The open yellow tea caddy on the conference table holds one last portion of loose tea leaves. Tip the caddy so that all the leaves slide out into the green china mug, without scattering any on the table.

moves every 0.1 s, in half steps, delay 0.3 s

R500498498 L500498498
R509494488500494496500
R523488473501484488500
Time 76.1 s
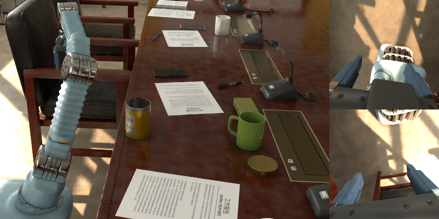C526 R412661659500600500400500502094e434632588 L311661661500600500600500498094e288631590

R541482452501472478500 L500496498
R559476435500464470500
R570470422494460464500
R572468418490462461500
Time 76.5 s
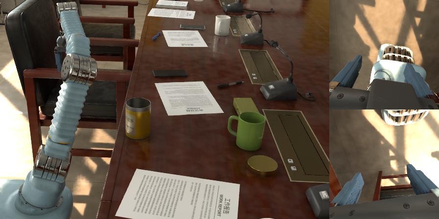C526 R416660656506600500400506494094e435631586 L311661661500600500600500498094e288631590

R570470422486466463500
R562474431486474467500e497500444
R555476441485480471500e481496447
R560472433480482469500e463494438
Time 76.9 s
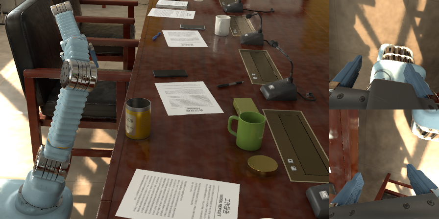C526 R430654639531595501411530465094e437630572 L311661661500600500600500498094e288631590

R564468421472484466500e451494435
R569466411466488464500e443498437
R571466410462492468500e441500445
R571464410455496472500e436500457
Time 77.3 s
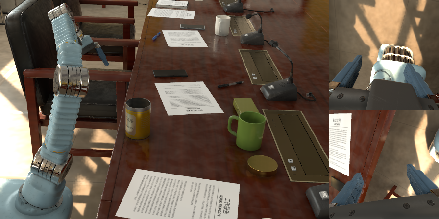C526 R445648623555584494428543445094e430629555 L311661661500600500600500498094e288631590

R569464407451502473500e430500468
R567464407449508479500e427500486
R563464409447514483500e426498504
R561466411446520489500e427496522
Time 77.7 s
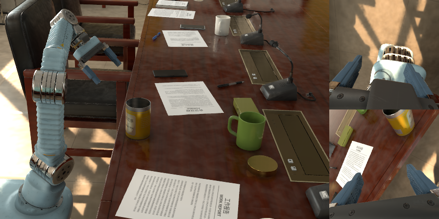C526 R460641604571565473439537430094e417629545 L311661661500600500600500498094e288631590

R554466417448524495500e434494541
R546470428454524500500e449494547
R535476442462522502500e468494546
R520484463478514501500e482498529
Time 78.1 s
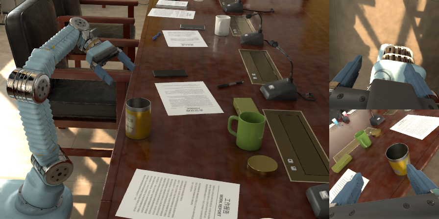C526 R473634586570543442432513428094e402629548 L311661661500600500600500498094e288631590

R509494484
hold
hold
R500498498500500500500
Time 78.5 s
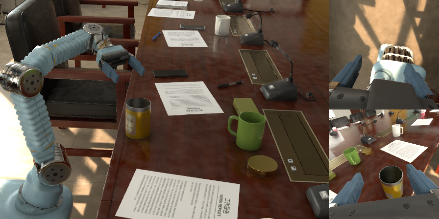C526 R478631578562531428424500434094e397628555 L311661661500600500600500498094e288631590

hold
R502504498
R502522496500504500500e485500513
R504542492500508500500e472500529
R505556488500512500500e468502538
R505560486500512500500e480500531
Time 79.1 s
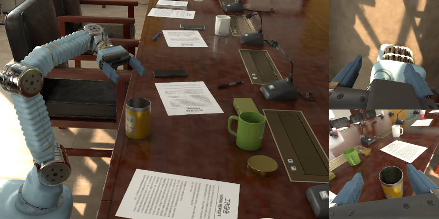C526 R478632578562531428424500434094e397628555 L311661661500600500600500498094e288631590

R505558486500510500500e497498518
R505546488502508500500
R502524492
hold
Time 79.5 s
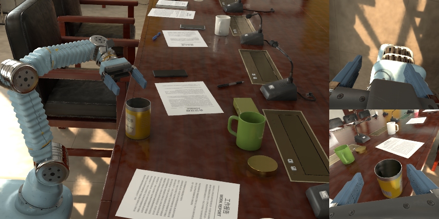C526 R479645575556530423419500441094e392628562 L311661661500600500600500498094e288631590

hold
hold
hold
hold
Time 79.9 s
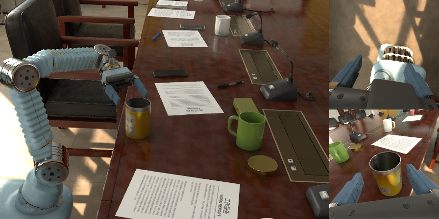C526 R480650574554531422418500443094e393628563 L311661661500600500600500498094e288631590

R502496498
hold
R500496498
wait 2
R505522490500504500500
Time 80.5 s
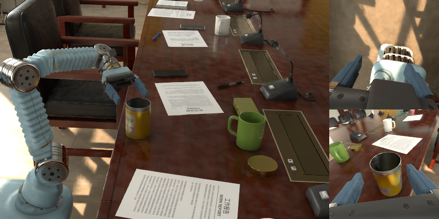C526 R480650574554531422418500443094e393628562 L311661661500600500600500498094e288631590

R509548480500510500500
R516562467500514500500
R520560455500512500500
R527548449500508500500
R527530451
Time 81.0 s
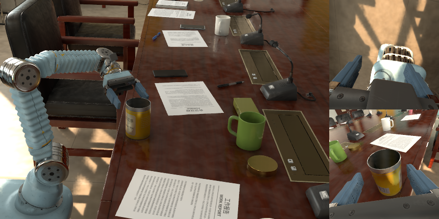C526 R481655572551531420416500446094e394628563 L311661661500600500600500498094e288631590

R520514459
R516504469e494502500
R509498482
hold
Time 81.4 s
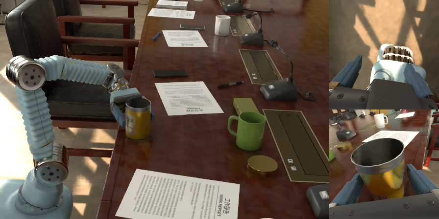C526 R486665563546530417412500452094e398627564 L311661661500600500600500498094e288631590

hold
hold
R500498500500500500460
R500498500500500500460
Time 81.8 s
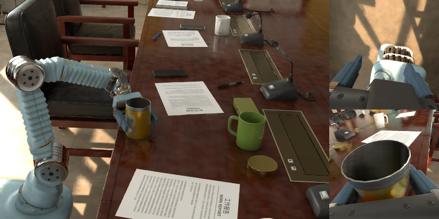C526 R488666558546531417412500452094e397627564 L311661661500600500600500498094e288631590

R500498498500500500460
R498498498500500500490
R502486498504500500490
R506464500506498496490
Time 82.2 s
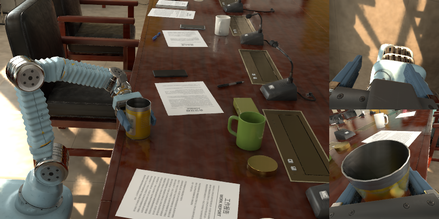C526 R488666559546531417412500452081e397627564 L311661661500600500600500498094e288631590

R518444501514496491500
R538428504523492485500
R560426507529490479500
R574436510529490479500
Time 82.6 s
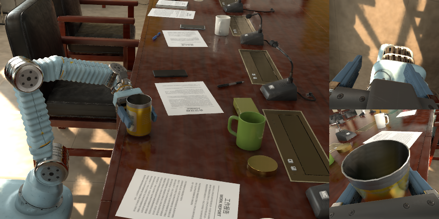C526 R489661559547533418413503451081e396627564 L311661661500600500600500498094e288631590

R587448513529490479500
R591458513529490479500e548494506
R595466513531490482500
R597474513533490482500
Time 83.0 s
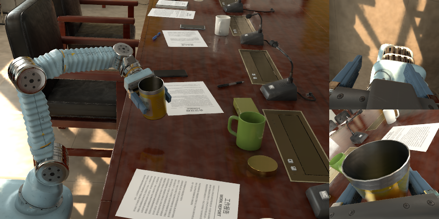C526 R505646561558543431419528449081e403627561 L311661661500600500600500498094e288631590

R599480513533490482500
R601482515533490482500
R599486515531490482500
R601490515533490484500
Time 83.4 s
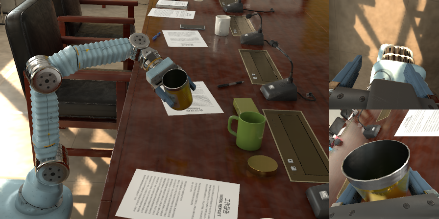C526 R524641564567549445426548453081e412626562 L311661661500600500600500498094e288631590

R601494515533488484500
R601496515535488484500
R599498515535490486500
R599500515535490486500
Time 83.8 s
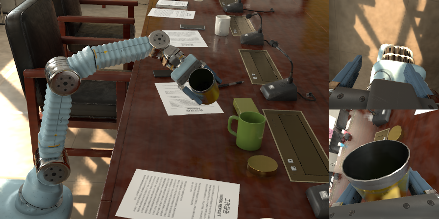C526 R548639568577552464437568463081e430628564 L311661661500600500600500498094e288631590

R599504517535490486500
R597506515535490486500
R591508513533492488500
R576508510527492489500
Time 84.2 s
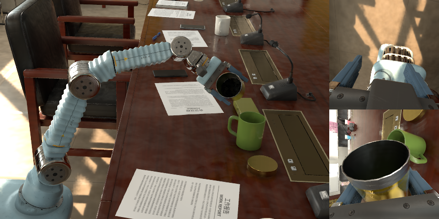C526 R567639571583552481445580476081e441632567 L311661661500600500600500498094e288631590

R552504507518494493500
R522500501510498497500
hold
hold
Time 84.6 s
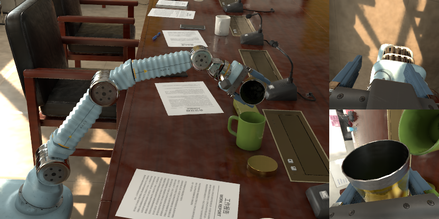C526 R585642574588548497452587491081e457640572 L311661661500600500600500498094e288631590

hold
hold
hold
hold
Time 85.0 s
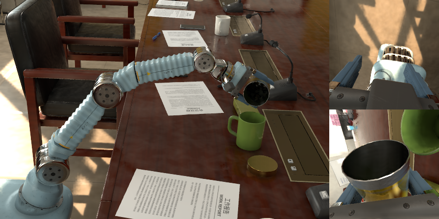C526 R587642574588547499453588493081e460642572 L311661661500600500600500498094e288631590

hold
R496496496510500497500
R496496494520500495500
R494494492528500493500
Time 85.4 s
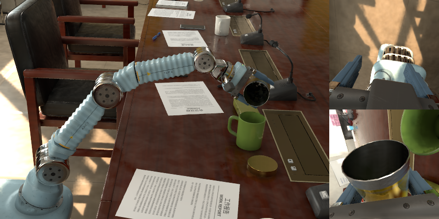C526 R587642574588547499453588493081e460642572 L311661661500600500600500498094e288631590

R496494492532498492500
R495490488535500490500
R495490486537500490500
R493488486535500490500
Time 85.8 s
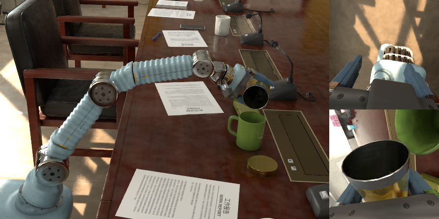C526 R586642573590543506456590508081e458640570 L311661661500600500600500498094e288631590

R495488486530500492500
R495488486528500491500
R495488486528500493500
R493488484528500493500
